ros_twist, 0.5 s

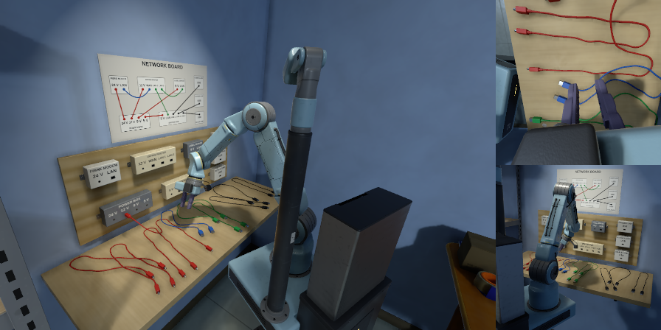R 401 283 989, -22 37 -90, 85 53 1, 23. Base. Camera -395 556 1496, 76 -54 -36, -56 -83 6

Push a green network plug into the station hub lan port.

twist: {linear: {x: 0.026, y: -0.162, z: -0.048}, angular: {x: -0.02, y: 0.00, z: 1.31}}
gripper: {position: 0.023}
cmd_vel: {linear: {x: 0.000, y: 0.000}, angular: {z: 0.000}}
